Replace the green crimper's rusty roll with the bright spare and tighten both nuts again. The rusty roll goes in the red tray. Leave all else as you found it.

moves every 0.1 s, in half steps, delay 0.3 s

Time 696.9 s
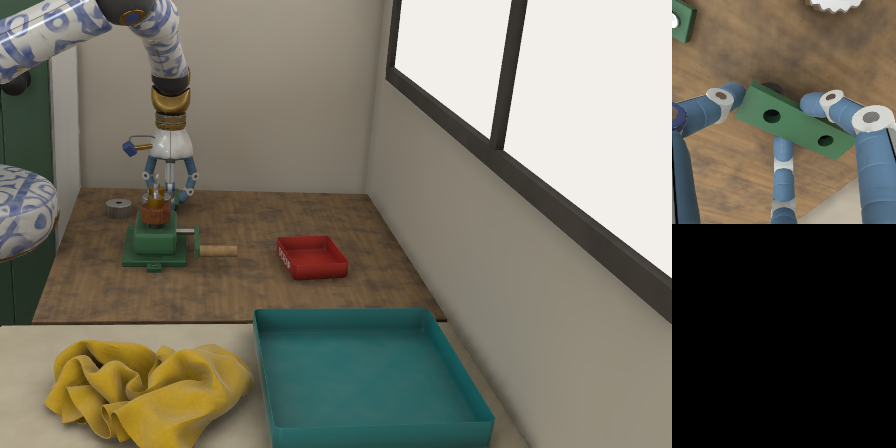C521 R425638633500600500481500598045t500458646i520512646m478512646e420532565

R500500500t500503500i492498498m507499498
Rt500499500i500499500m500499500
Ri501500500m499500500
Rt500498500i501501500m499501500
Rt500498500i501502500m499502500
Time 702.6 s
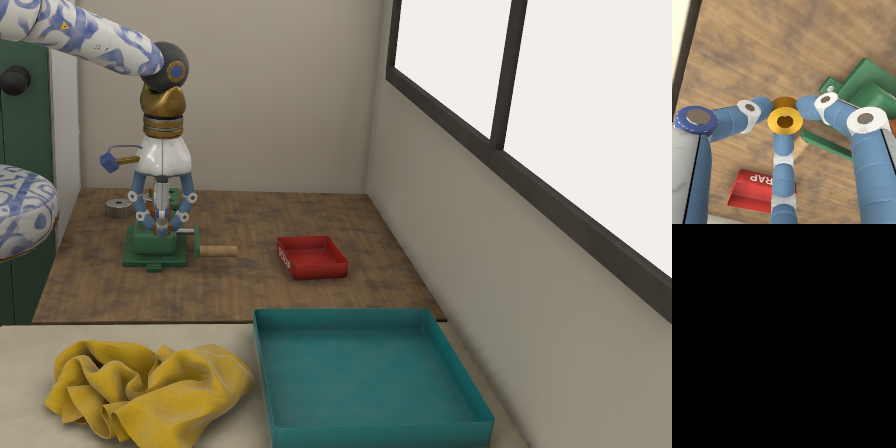C521 R440621544500600501481499598022t500481646i517510646m484509646e380530497

R498538500e512518497
R498526502498500500500e512514499
R500514500
R500506500
hold
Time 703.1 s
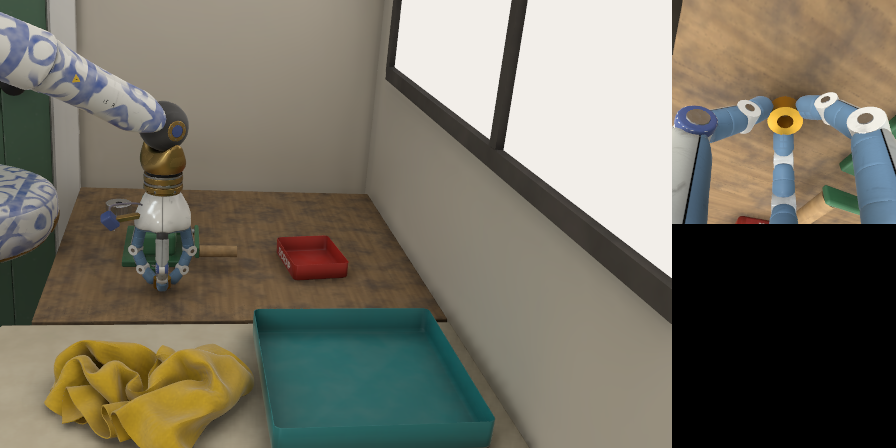C521 R441640541500600501481499598022t500481646i517510646m484509646e386540495

Rt500509496i487492493m514494493
Rt500509497i488492494m513495494
Rt500504498i494496497m506497497
Rt500500499i500501500m500499500
Rt500499500i500501500m499500500
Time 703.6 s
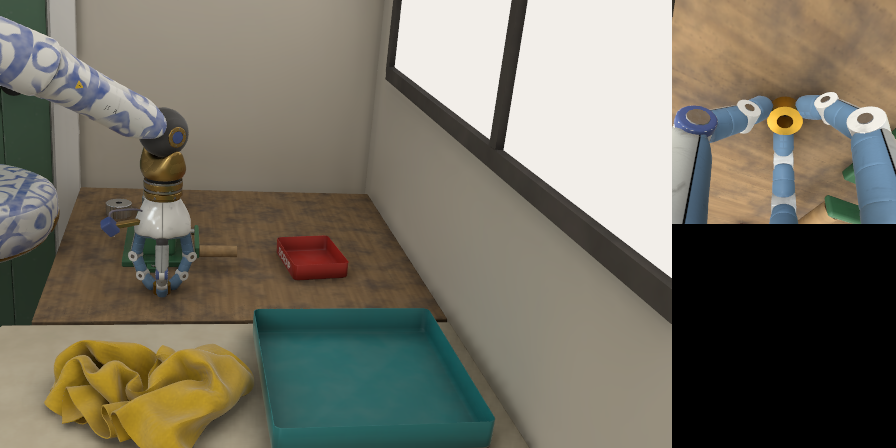C521 R441642541500600500481500598022t500481646i517509646m484509646e387540494

Rt500499500i501501500m499501500
Rt500498500i502501500m498501500
Rt500497500i503502500m497502500
Rt500497500
Rm497502500
Rt500498500i502501500
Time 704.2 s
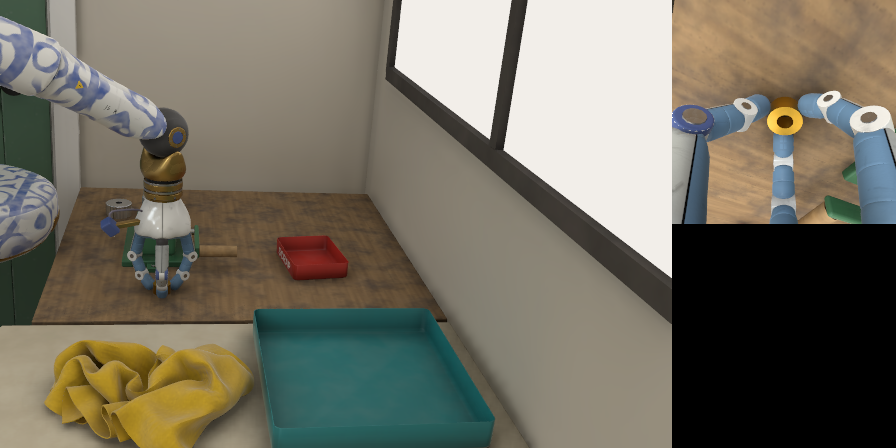C521 R441642541500600500481500598027t500478646i519511646m482510646e387541495

Rm498502500
R500486500
R500466500t500498500i501501500m498501500
R500438504t500493500i506503500m494504500
R497414508t500488500i510506500m490506500e471458511
R493398521t500488500i511506500m489506500e468452514
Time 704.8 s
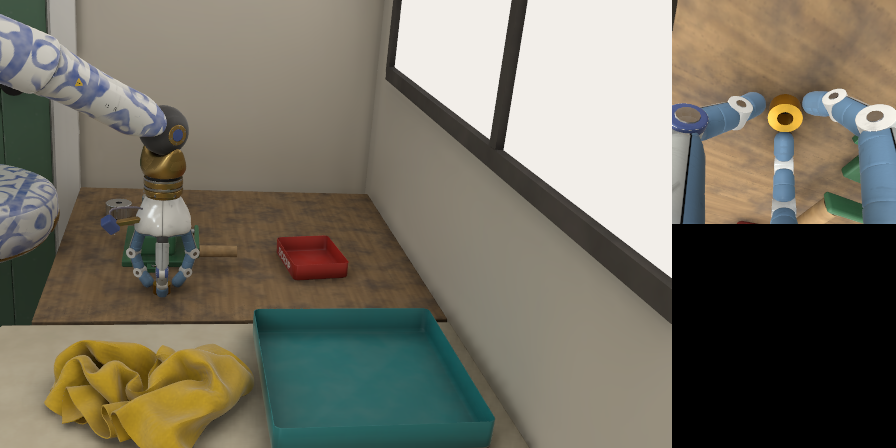C521 R441640541500600500481500598035t500475646i522513646m478513646e386540495

R487390539e471448521
R483396562e484446530
R476408582e496450538
R470430599e509456545
R467452611e520462549
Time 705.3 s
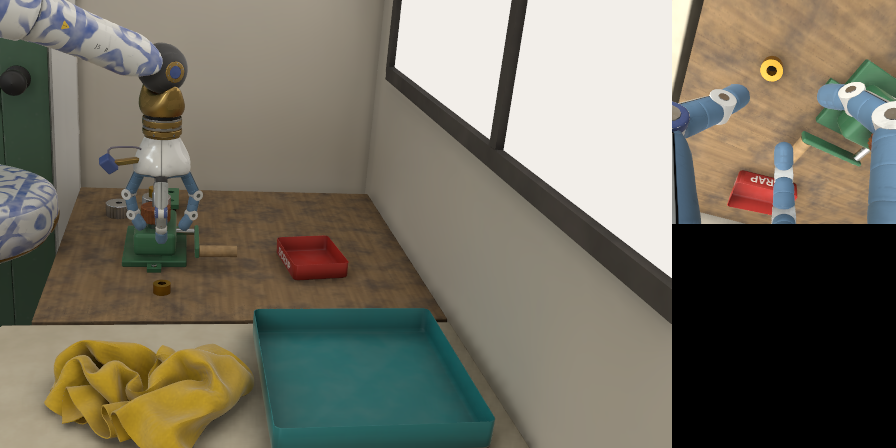C521 R439616547501600500481501598062t500461646i534519646m466519646e379528498

R467480609e532472550
R471508595502502500500e539482545
R481536562
R493556527
R497568506t500500501
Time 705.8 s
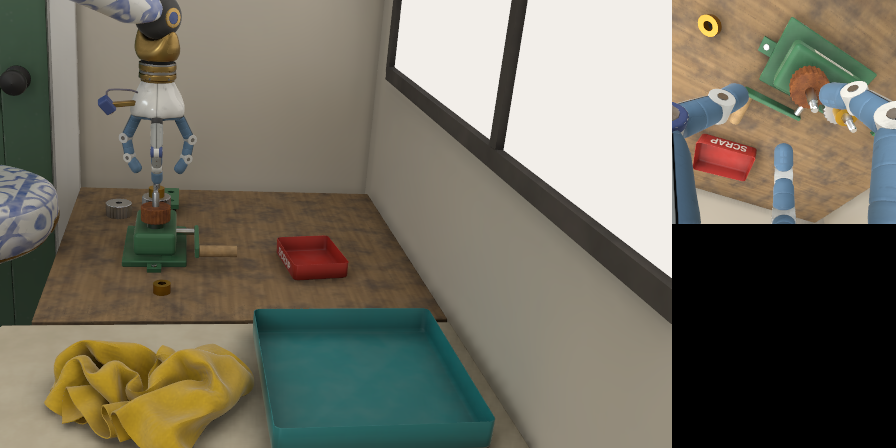C521 R431603572500600499481501598064t500460646i535520646m465520646e382517510

R500570500
R500562502t500504500i496498500m504498500
R500546500t500505500
R498526500t500505500i496498500m504498500
R498510500t500505500i496498500m504498500
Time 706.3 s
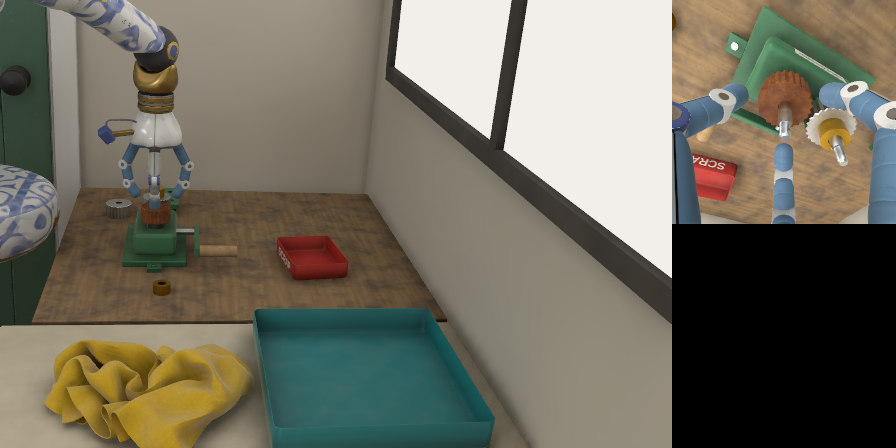C521 R430619578500600500482500598064t500460647i535520646m465520646e392519516

R500502500t500505500i496498500m504498500
Rt500505500i496498500m504498500
Rt500502500i496498500m504498500
Ri499499500m501499500
Rt500507497i492495497m508495497
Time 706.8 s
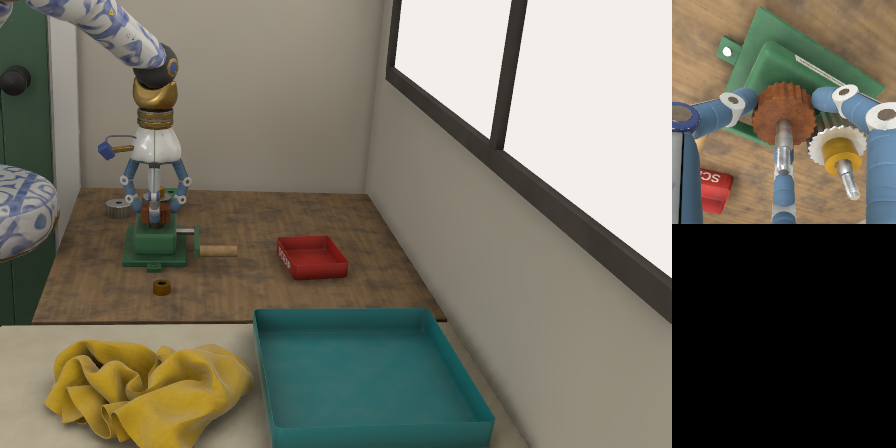C521 R430624578500600500482500598049t500468647i528516646m471517646e395521516

Rt500512496i486492495m514492495
Rt500514495i483490493m517490493
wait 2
R500480500i484492494e491498493
R500458500
R500442500
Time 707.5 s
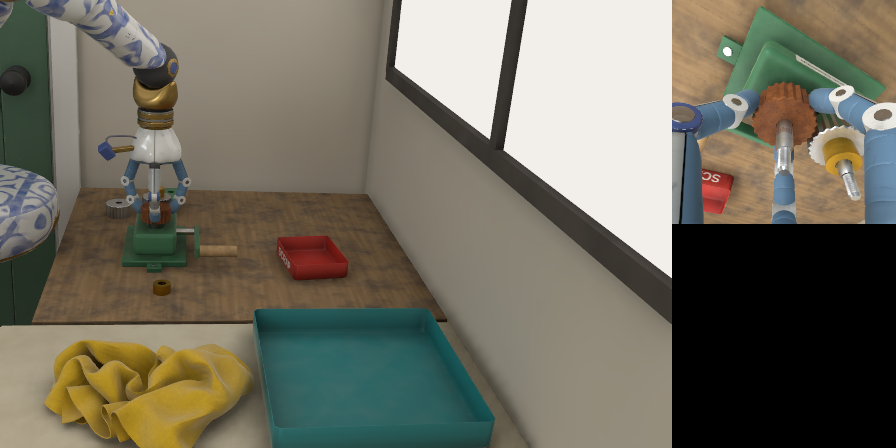C521 R430624578500600500482500598045t500470646i527515646m473516646e395521516

R500432500
R500432500
R506436501
R536446502500506502500e504500502
R574456503500510500500
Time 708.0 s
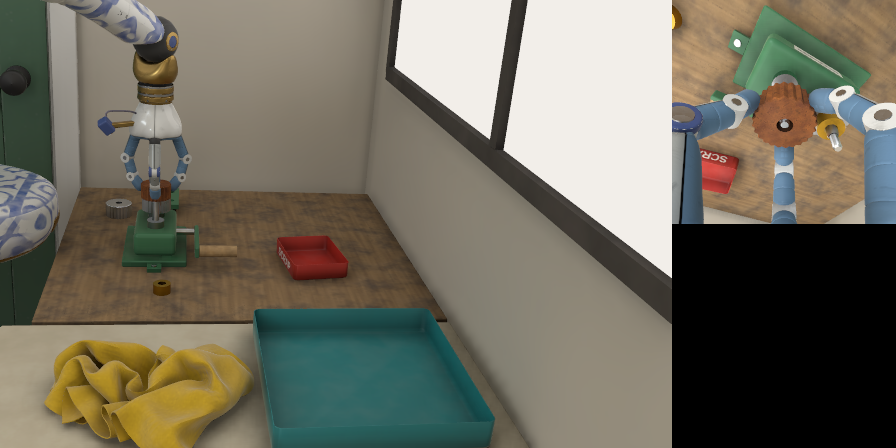C521 R430611578500600500482500598045t500470646i527515646m473516646e389518515

R606474502500514500500
R621488502500514500500
R629502503500516500500e578544537
R631512503500516498500e580554540
R629522503500514498500e577560545
